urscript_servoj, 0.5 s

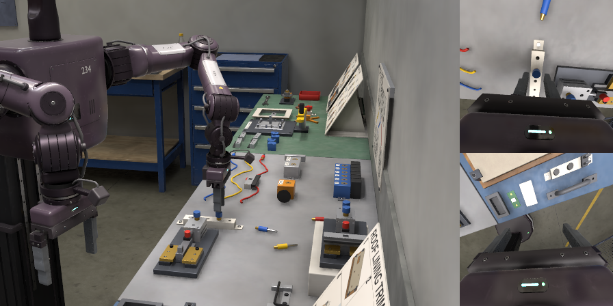R joints -22 121 15 124 -65 18 138, 384 -342 211, 0 0 -100, 0 -100 0, 110. L joints 98 67 -123 120 -66 -9 -27, 365 289 70, 0 0 -100, 24 -97 0, 32. Torso joints 811. Base. Camera 1018 -998 694, -41 86 -31, 90 43 -1
servoj([-0.3892, 2.1119, 0.2545, 2.1566, -1.1321, 0.3093, 2.4018]) # right
rq_move(0) # right
servoj([1.7135, 1.1761, -2.1407, 2.0924, -1.1587, -0.1644, -0.4632]) # left
rq_move(182) # left
set_torso([0.811])
set_base([0.000, 0.000, 0.0000])

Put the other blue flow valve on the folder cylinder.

servoj([1.6806, 1.1618, -2.1490, 2.0700, -1.1243, -0.1826, -0.4759]) # left
set_base([0.000, 0.000, 0.0005])
